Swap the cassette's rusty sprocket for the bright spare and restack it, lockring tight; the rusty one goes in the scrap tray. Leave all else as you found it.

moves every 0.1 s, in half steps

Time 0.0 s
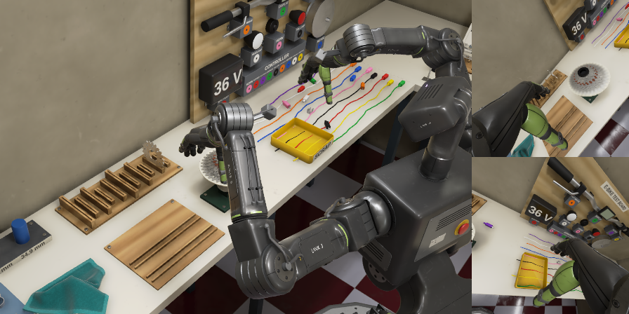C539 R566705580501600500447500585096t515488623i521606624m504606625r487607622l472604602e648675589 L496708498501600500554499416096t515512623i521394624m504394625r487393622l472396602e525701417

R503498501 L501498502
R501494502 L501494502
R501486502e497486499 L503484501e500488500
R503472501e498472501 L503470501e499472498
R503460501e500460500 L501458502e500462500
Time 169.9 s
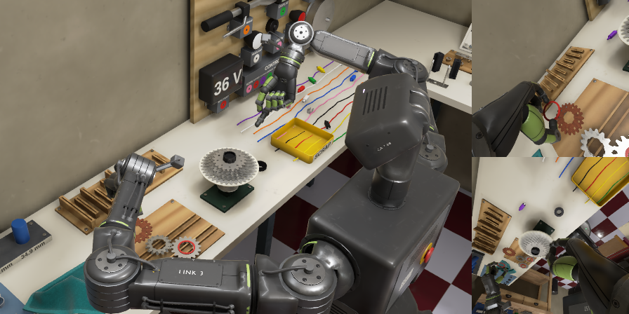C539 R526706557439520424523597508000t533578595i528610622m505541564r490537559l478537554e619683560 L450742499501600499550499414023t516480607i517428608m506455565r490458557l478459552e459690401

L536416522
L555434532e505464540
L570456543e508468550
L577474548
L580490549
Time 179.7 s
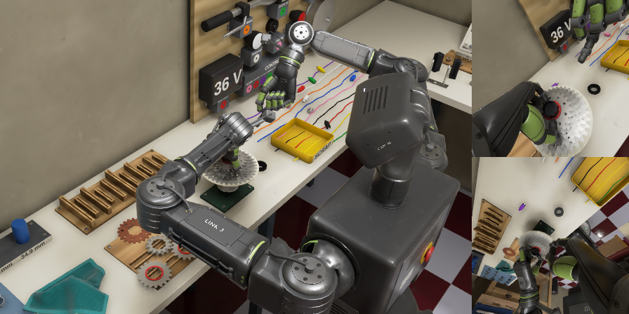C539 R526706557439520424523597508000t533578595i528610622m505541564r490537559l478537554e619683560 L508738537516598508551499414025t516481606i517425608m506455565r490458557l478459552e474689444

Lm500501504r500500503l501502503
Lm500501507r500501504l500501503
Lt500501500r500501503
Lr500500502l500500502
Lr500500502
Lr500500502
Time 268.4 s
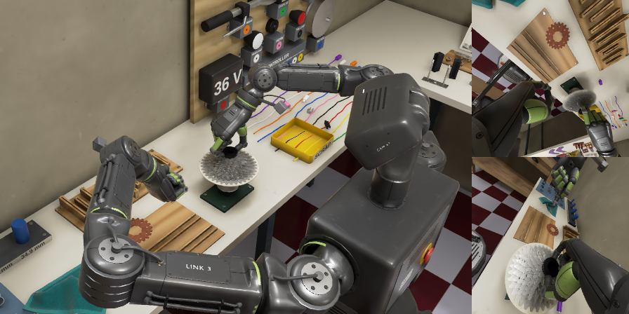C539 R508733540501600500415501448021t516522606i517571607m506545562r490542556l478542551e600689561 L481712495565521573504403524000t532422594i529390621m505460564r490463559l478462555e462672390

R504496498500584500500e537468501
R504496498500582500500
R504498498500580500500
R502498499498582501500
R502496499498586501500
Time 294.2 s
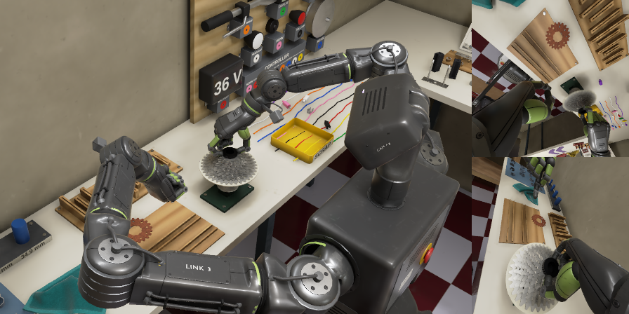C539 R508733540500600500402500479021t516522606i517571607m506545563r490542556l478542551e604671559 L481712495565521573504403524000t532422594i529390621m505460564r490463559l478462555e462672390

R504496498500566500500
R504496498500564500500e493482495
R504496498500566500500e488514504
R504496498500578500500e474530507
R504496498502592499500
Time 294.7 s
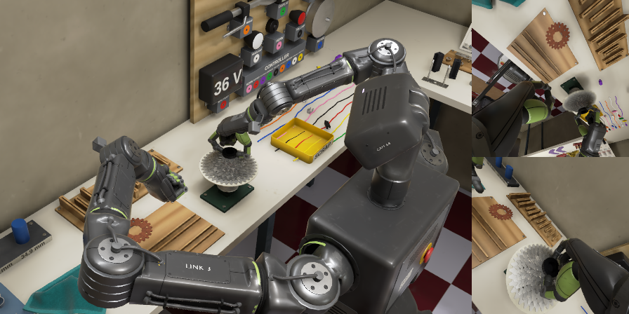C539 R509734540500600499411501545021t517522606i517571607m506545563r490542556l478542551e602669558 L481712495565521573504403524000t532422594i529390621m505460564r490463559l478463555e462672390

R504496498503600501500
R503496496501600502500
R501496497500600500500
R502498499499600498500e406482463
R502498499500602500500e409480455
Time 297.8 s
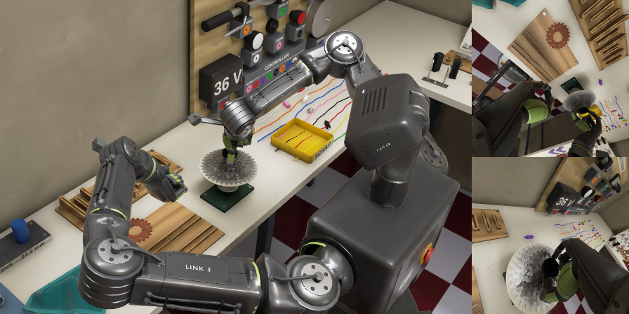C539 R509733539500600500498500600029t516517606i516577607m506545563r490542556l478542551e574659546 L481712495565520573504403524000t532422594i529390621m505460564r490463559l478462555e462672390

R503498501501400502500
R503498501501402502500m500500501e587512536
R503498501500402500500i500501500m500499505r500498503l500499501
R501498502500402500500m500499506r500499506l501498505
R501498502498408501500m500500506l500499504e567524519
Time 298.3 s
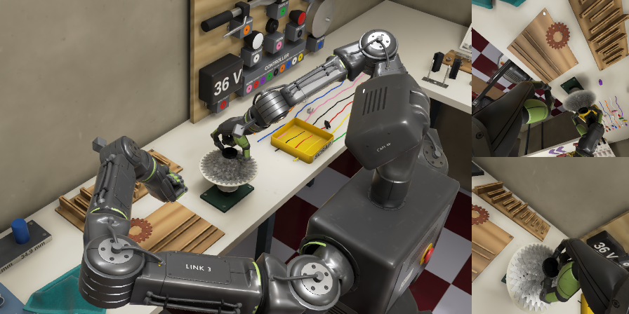C539 R509733540500600500418500557028t516517606i516577607m506544567r490540559l478541552e597663555 L481712495565521573504403524000t532422594i529390621m505460564r490463559l478462555e462672390

R500498500498420501500m500500505r500500503l501498504
R500496500500428500500m500499504r500500502l501499504
R500498500500430500500m500499503r500500502l501499504
R500498500501432502500r500500502l500500502
R500498500501432502500m500500501r500500502l500500501
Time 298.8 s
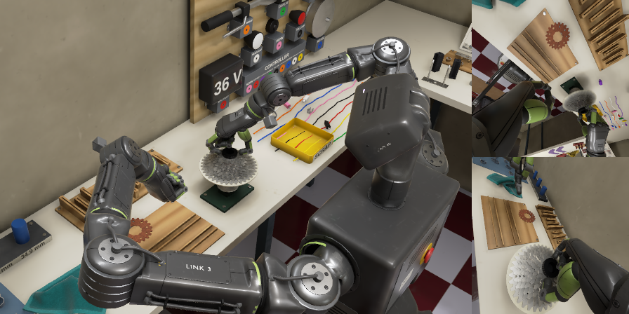C539 R509733540501600500400501497028t516517606i516577607m506543573r490540564l479539558e605669558 L481712495565521573504403524000t532422594i529390621m505460564r490463559l478462555e462672390

R500498500500430500500r500500502l500500501
R502498499500424500500
R501498497500418500500
R501498497500410500500
R501500497500402500500e425526490
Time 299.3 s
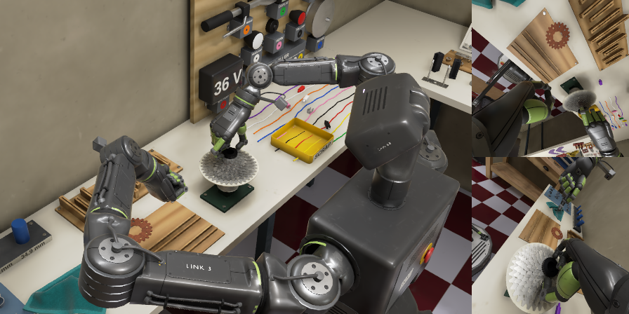C539 R508733540501600500426501433028t516517606i516577607m506543574r490540566l479539560e596681560 L481712495565521573504403524000t532422594i529390621m505460564r490463559l478463555e462672390

R501500497501398502500
R500498496501398502500
R501500497500398500500e402510463
R502500499502400499500
R504498498503400501500e412494453
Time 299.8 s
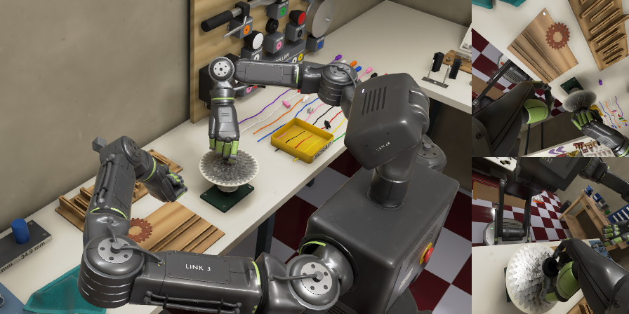C539 R508733539499600500521500402028t516517606i516577607m506543574r490540566l479539560e572684552 L481712495565521573504403524000t532422594i529390621m505460564r490463559l478462555e462672390

R503498496502414499500
R504498498504454498500
hold
hold
hold
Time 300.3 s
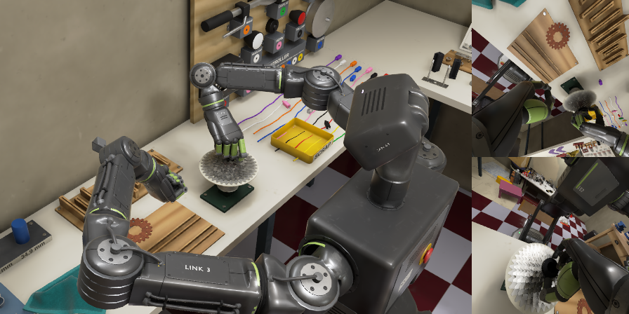C539 R508733539500600500557500418028t516517606i516577607m506543574r490540566l479539560e563684547 L481712495565521573504403524000t532422594i529390621m505460564r490463559l478462555e462672390

hold
Rt500502500i500497500
Rt501505500i500495501
R503498501
Rt501504500i501495500
Rt500499500i500498499
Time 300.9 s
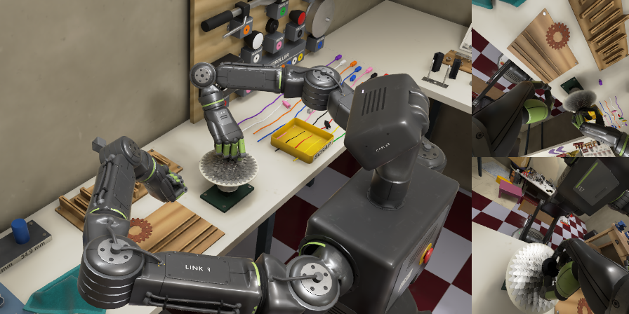C539 R508733539500600501557501418023t516521607i516573608m506543574r490540566l479539560e563683547 L481712495565521573504403524000t532422594i529390621m505460564r490463559l478462555e462672390

Rt500503499i501494498m500500498r500500498l500501498
Rt500508497i501491496m500500497r500500497l501500497
Rt501510497i502490496m500500497r500500497l501500497
R503498501500502500500i502488496m500500497r500500497l501501497
R503498501500518500500t501511497m500500497r500500497l501500498
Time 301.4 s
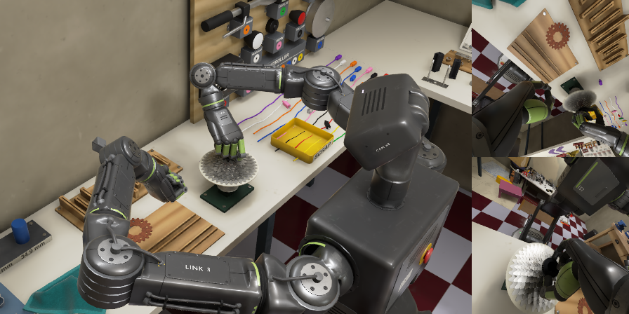C539 R508733539500600501557501418021t516522606i517572607m506544570r490540562l479539556e563684547 L481712495565521573504403524000t532422594i529390621m505460564r490463559l478462555e462672390

R503498501500542500500m500500497r500500497l500500498
R503498501500568500500m500500497r500500497l500500498e552500529
R503498501499590503500
R504498503499598503500m500500497r500501498l500501498
R504498503498600501500e588494535
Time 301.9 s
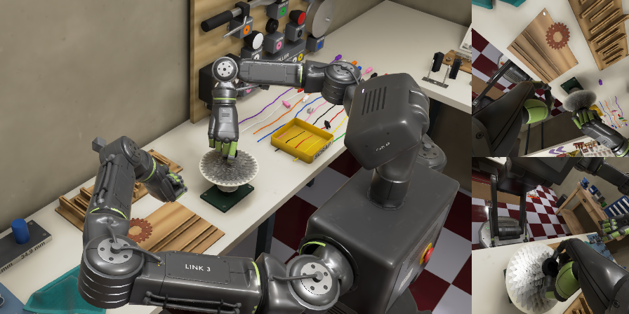C539 R508733539500600501494501400021t516522606i517572607m506544566r490540558l479540553e579684555 L481712495565521573504403524000t532422594i529390621m505460564r490463559l478462555e462672390

R503498501500602500500
R503498501500602500500m500501498r499501499l500501499
R504498500498600501500e581474512
R504498500499598503500
R504498498499588503500t502511497r500501499e545446495
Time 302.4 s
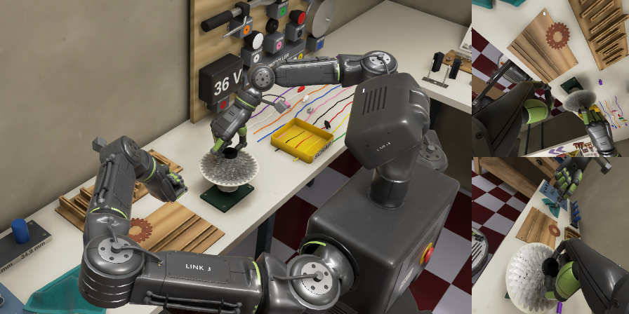C539 R508733540501600501421501439021t516522606i517572607m506545563r490542557l478541551e601678560 L481712495565521573504403524000t532422594i529390621m505460564r490463559l478462555e462672390

R504498498498576501500
R504498498500568500500
R504498498500566500500
R504498498500566500500e495482494
R504498498500566500500e490512503
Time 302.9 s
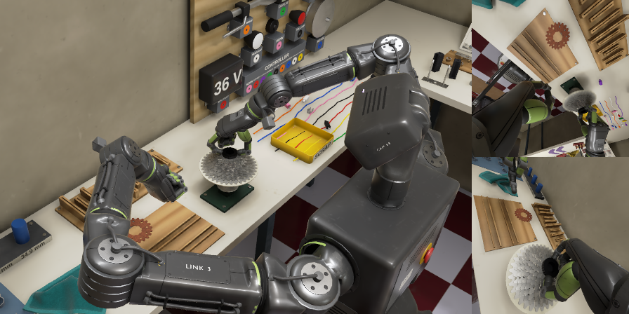C539 R509733540500600499400500509021t516522607i517571608m506545563r490542556l478541551e604666558 L481712495565521573504403524000t532422594i529390621m505460564r490463559l478462555e462672390

R504498498500574500500e477530508
R504498498502588499500
R504498498502598499500
R503498496500602500500
R503498496500602500500
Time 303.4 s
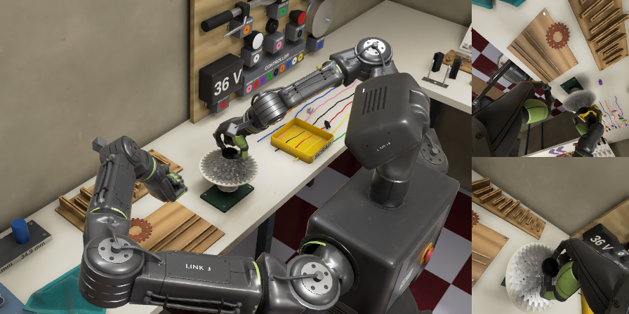C539 R509733540500600499439501579021t516522607i517571608m506545563r490542556l478541551e591668556 L481712495565521573504403524000t532422594i529390621m505460564r490463559l478462555e462672390

R501498497500602500500e406482463
R501498497500602500500
R503498496500602500500e418496459
R503500496499600498500e424488454
R501500497499600498500e431476446
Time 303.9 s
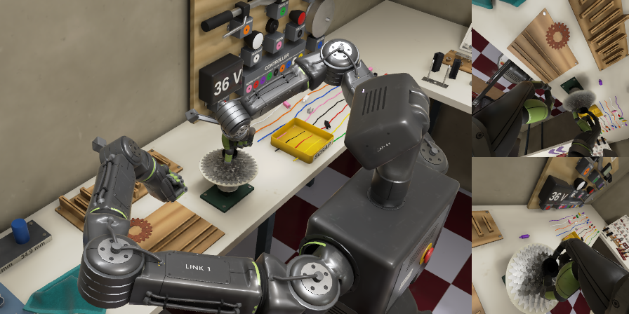C539 R509733539499600500529500596021t516521607i517571607m506545563r490542556l478541551e569665546 L481712495565521573504403524000t532422594i529390621m505460564r490463559l478463555e462672390

R501500497499602498500e439484448
R501500497500600500500t502510497i501491497r500501499
R502500499500574500500t502511497i501489497
hold
R502500499498506501500
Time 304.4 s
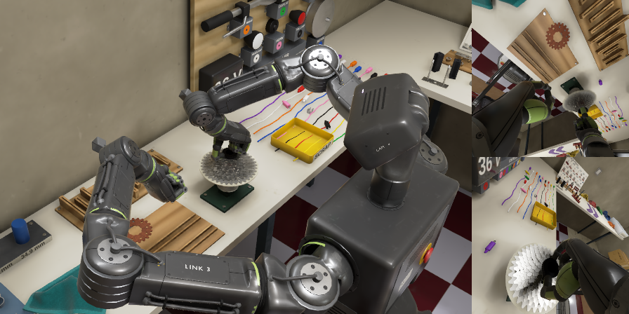C539 R509733539499600501585500553021t516522607i517571607m506545563r490543556l478541551e558665538 L481712495565521573504403524000t532422594i529390621m505460564r490463559l478462555e462672390

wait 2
Ri502490497
Rt501505499i501495499
Rt500499500i500500501
Rt499497500i499502500
Rt499496500i499504500
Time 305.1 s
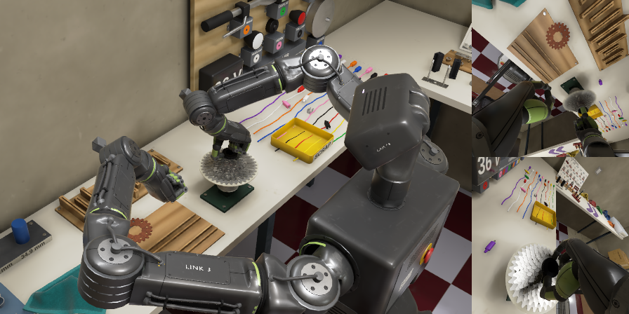C539 R509733539499600500585500553023t516520607i517572608m506545563r490543556l478541551e558665538 L481712495565521573504403524000t532422594i529390621m505460564r490463559l478462555e462672390

Rt499496501i499504500
hold
Rt500497500i500503500
Rt500498500
R504500503500486500500t499498500e504490498
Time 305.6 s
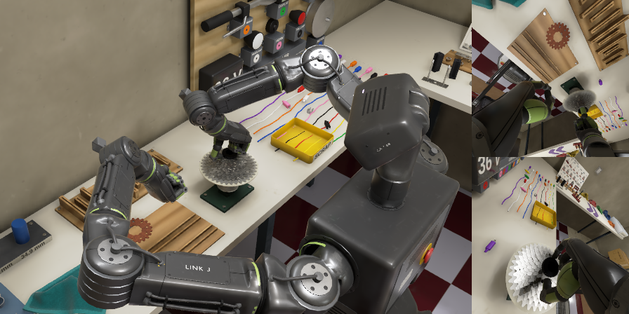C539 R509733539499600500584501554029t515516607i516576607m506545563r490543556l478541551e558665538 L481712495565521573504403524000t532422594i529390621m505460564r490463559l478462555e462672390

R504498503500464500500t500498500i499501501
R504498500500436500500
R504498500501414502500
R504498503501404502500e549474524
R504498503501400502500t500501500
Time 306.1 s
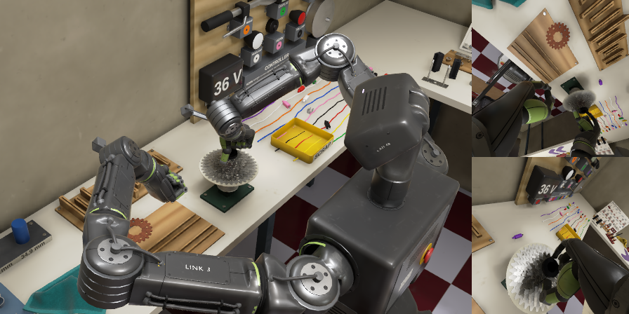C539 R509733539499600500529500596031t516515607i516577608m506545563r490543556l478541551e566659542 L481712495565520573504403524000t532422594i529390621m505460564r490463559l478463555e462672390

R504498503500400500500
R504498503500400500500e575494535
R502498504500400500500i500499500m500499511r500497510l501498508
R501498502501402502500t500504499i500496499m500499510r500497509e588512540
R501498502499400503500t500507499i501493498m500500504r500499504l500499503
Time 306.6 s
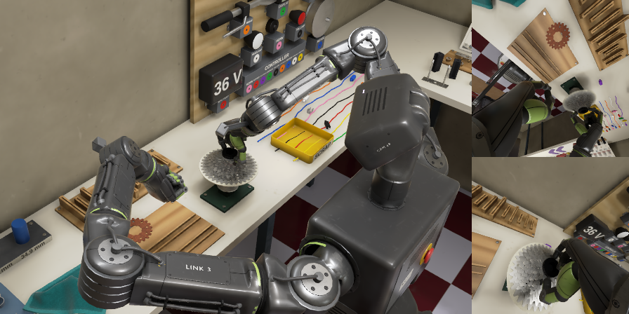C539 R509733539500600500438500579028t516516607i516575607m506543572r490540564l479539558e587659551 L481712495565521573504403524000t532422594i529390621m505460564r490463559l478462555e462672390

R502498504500400500500t500507499m500500497r500500497l500500498e583524529
R503498505500410500500t499501499i500503500m500500503r500500502l500500502
R500498504499420503500t499501499r500500502l501499502
R498498501499426503500i500504501r500500502l500500502
R498498501500432500500t498501499i499501501r500500502l500500501
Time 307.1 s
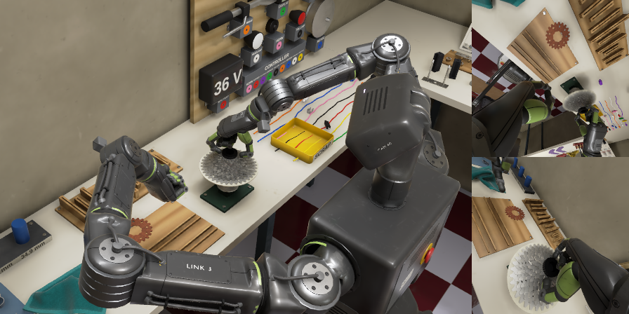C539 R509733540500600500402500518029t517516607i516578607m506543574r490540564l479539559e604665557 L481712495565521573504403524000t532422594i529390621m505460564r490463559l478462555e462672390

R498498501500434500500e511538512
R498498501500432500500i500499500e502566517
R496498502500426500500t498502499e489586517
R500500500500422500500t501500500e474582511
R502498499500414500500
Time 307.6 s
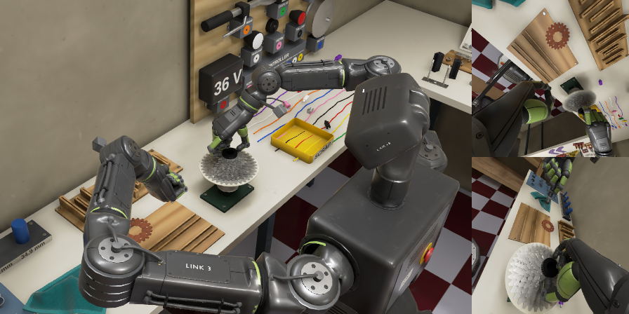C539 R508733540500600501412501452028t515518606i516577608m506544574r490540566l478539560e603682561 L481712495565521573504403524000t532422594i529390621m505460564r490463559l478462555e462672390

R504498498500406500500t501499500
R501498497500402500500
R500500496500400500500
R500500496500418500500e418502477
R501498497500458500500
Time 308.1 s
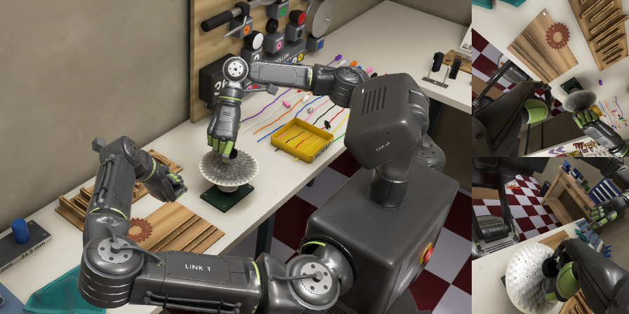C539 R508733539500600500479500402028t516517607i516577607m506544574r490540566l478539560e583688557 L481712495565521573504403524000t532422594i529390621m505460564r490463559l478463555e462672390

hold
hold
hold
Rt500505500i500495500
hold
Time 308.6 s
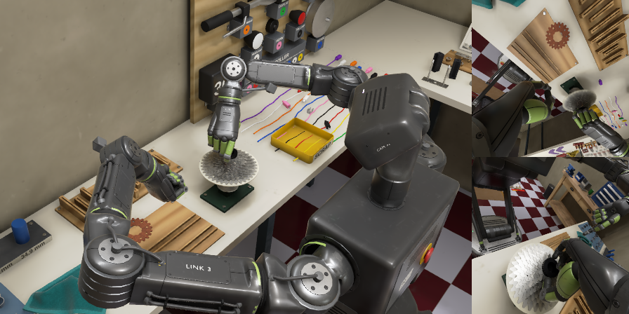C539 R508733539500600500484500401025t516519607i516574608m506544574r490540566l478539560e582688557 L481712495565521573504403524000t532422594i529390621m505460564r490463559l478462555e462672390

Ri501495500
Rt500499500i500499500
Rt500505499i501494498m500500498r500500499l500500499
Rt501513496i502487494m500500497r500500497l501500497
Rt502519494i503482492m500500497
Rt502517494m500500497r500500497l501501497
R503498501500510500500t502519494i503481492m500500497r500500497
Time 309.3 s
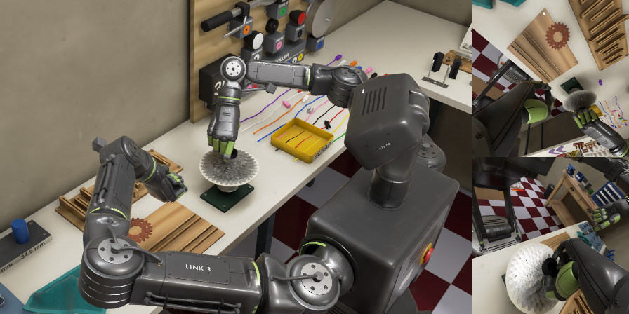C539 R508733539500600500484500401021t516522606i517572607m506544571r490540563l479539557e582688557 L481712495565521573504403524000t532422594i529390621m505460564r490463559l478463555e462672390

R503498501500532500500m500500497r500500497l500500498
R503498501500556500500t502519493m500500497r500500497l500500498
R503500501500574500500m500500497r500500497l500500498
R503500501500586500500e573482514
R504500500500590500500m500500497r500501498l500501498
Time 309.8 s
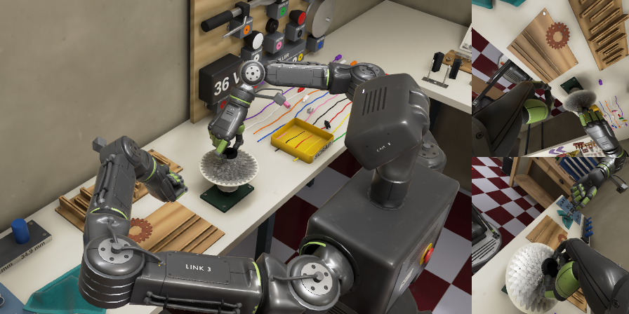C539 R508733540501600500435501424021t517522607i517572607m506544566r490540559l479540553e596686560 L481712495565521573504403524000t532422594i529390621m505460564r490463559l478462555e462672390

R504500500500588500500
R504500500500582500500
R504500498500578500500t501519493m500501498r499501499l500501499
R504500498500578500500
R504500498500576500500
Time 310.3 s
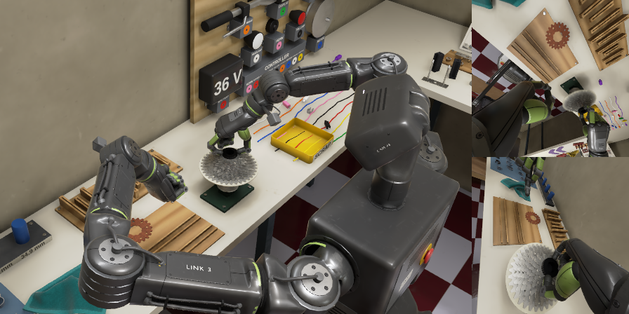C539 R509733540500600500400500492021t517522607i517572607m506545563r490541557l478541551e606679560 L481712495565521573504403524000t532422594i529390621m505460564r490463559l478462555e462672390

R504500498500578500500r500502499
R504500498500582500500
R504500498500584500500
R502502499500584500500
R502502499500580500500
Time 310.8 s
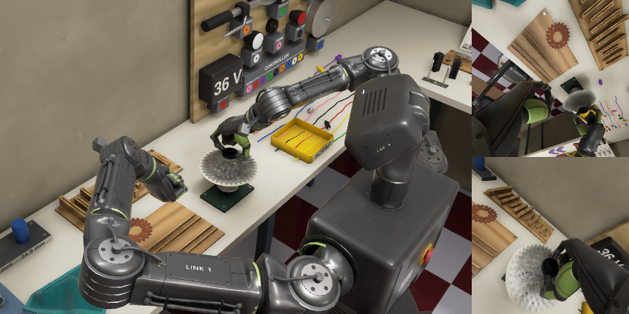C539 R509733540499600499422500563021t517522607i517572608m506545562r490543556l478542551e597675559 L481712495565521573504403524000t532422594i529390621m505460564r490463559l478462555e462672390

R502502499499572498500e436486486
R502502499499566498500
R502502499501560497500
R504502500501554497500
R504502500500548500500
